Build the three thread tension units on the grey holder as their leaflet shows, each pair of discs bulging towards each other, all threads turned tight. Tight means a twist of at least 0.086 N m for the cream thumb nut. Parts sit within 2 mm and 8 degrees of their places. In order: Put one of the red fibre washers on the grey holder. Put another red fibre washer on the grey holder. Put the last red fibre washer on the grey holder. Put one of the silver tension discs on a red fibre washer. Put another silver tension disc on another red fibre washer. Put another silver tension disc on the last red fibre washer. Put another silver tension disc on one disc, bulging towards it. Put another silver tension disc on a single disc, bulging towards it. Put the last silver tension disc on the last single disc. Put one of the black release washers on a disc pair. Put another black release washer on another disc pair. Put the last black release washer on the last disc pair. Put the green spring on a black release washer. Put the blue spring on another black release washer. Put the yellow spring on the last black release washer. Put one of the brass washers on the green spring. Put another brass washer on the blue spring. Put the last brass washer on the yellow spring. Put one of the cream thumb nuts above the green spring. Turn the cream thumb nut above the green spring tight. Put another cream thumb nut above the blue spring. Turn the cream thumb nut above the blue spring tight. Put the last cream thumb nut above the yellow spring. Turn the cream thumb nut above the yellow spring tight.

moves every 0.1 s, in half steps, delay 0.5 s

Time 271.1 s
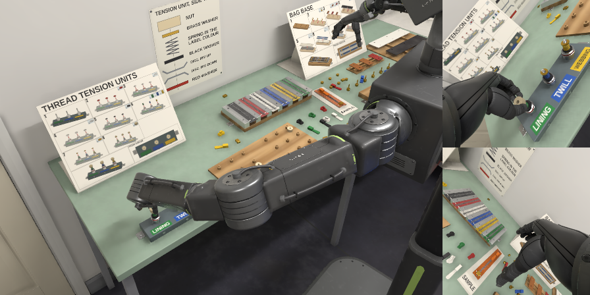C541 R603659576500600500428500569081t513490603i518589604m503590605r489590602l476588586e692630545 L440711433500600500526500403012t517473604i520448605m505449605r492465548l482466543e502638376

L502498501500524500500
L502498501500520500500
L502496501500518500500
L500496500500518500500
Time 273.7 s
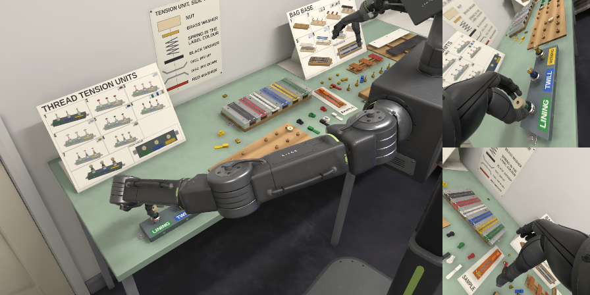C541 R603659576500600500428500569081t513490603i518589604m503590605r489590602l476588586e693629545 L441711433500600500486500401028t513481605i520441605m505440605r492466551l482467547e499642385

L504486501
L509472504
L528462517
L551460533
L580470554500504500500
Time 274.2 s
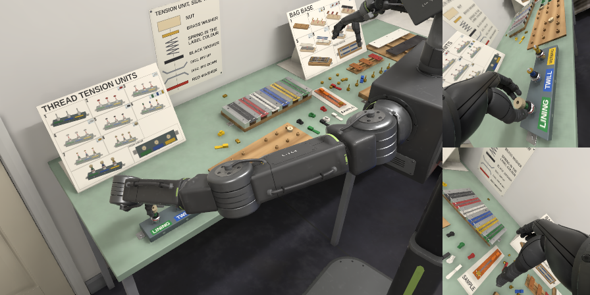C541 R603659576500600500428500569081t513490603i518589604m503590605r489590602l476588586e692629545 L441711433500600500486500401029t513481605i520440605m505440605r492466555l482467550e499642385

L601482569500508500500
L614492580500516500500e508482477
L622496584502522499500
L624498585502526499500
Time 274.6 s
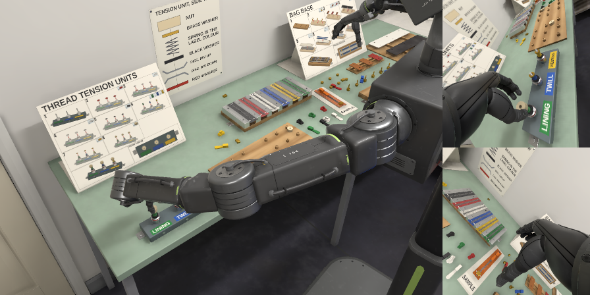C541 R602659576500600500428500569081t513490603i518589604m503590605r489590602l476588586e693629545 L443707436500600500486500401029t513481605i520440605m505440605r492466555l482467550e500640381

L626500585502528499500
L624504585501528498500
L624510585499530498500
L624518585499530498500e482504547
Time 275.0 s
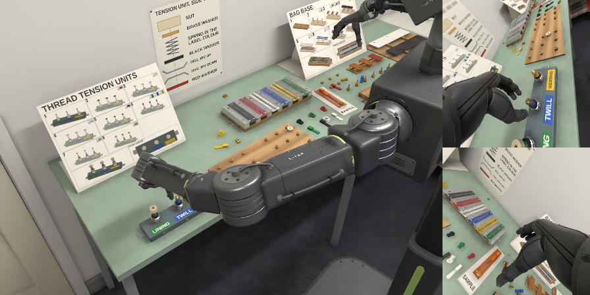C541 R603659576500600500428500569081t513490603i518589604m503590605r489590602l476588586e692630545 L459705447499600499480499402029t513481605i520440605m505440605r492466555l482467550e502637376

L622526584500530500500e478506562
L621532582502528499500
L619536581502528499500
L619538581502528499500
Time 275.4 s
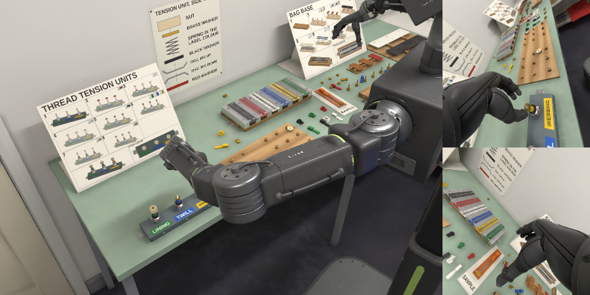C541 R603659576500600500428500569081t513490603i518589604m503590605r489590602l476588586e692630545 L477705461500600500466500406029t513481605i520440605m505440605r492466555l482467550e501637379

L618538579502528499500e484516596
L611536574500524500500e488518597
L598534568500518500500e493516591
L577526553500512500500e497514570
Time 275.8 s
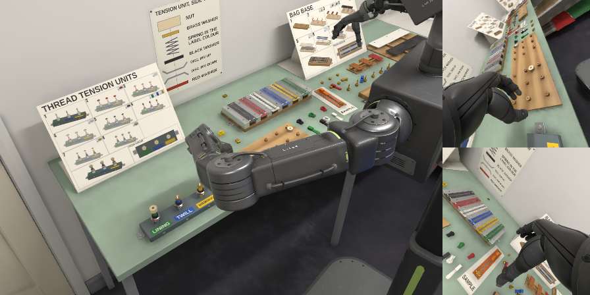C541 R603659576500600500428500569081t513490603i518589604m503590605r489590602l476588586e692630545 L496710474499600499452499412029t513481605i520440605m505440605r492466555l482467550e497638388

L556518536502506499500e500512550
L535510519e501506531
hold
hold
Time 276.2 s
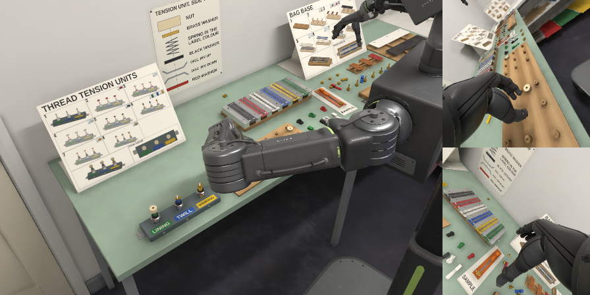C541 R603659576500600500428500569081t513490603i518589604m503590605r489590602l476588586e692630545 L513716486499600499440499420029t513481605i520440605m505440605r492466555l482467550e495641403

hold
hold
hold
hold
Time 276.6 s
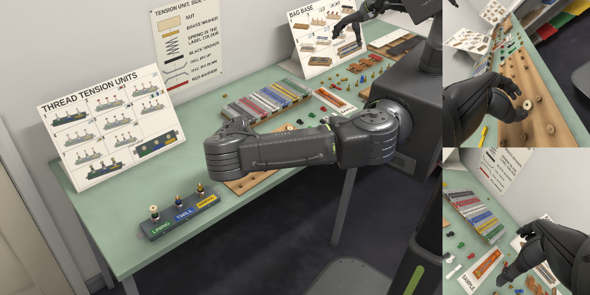C541 R603659576500600500428500569081t513490603i518589604m503590605r489590602l476588586e693629545 L520719491499600500438499421029t513481605i520440605m505440605r492466555l482467550e495642409

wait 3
L499506496
L499514498
L499528498
L499536498
L499536498
L499530498
hold
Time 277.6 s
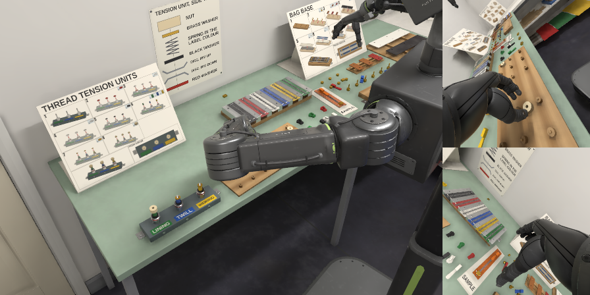C541 R603659576500600500428500569081t513490603i518589604m503590605r489590602l476588586e693629545 L520719491500600500438500421029t513481605i520440605m505440605r492466555l482467550e495642409

L501510498
hold
Lt500497500i500502500m501503500
Lt500494500i500505500m501505500
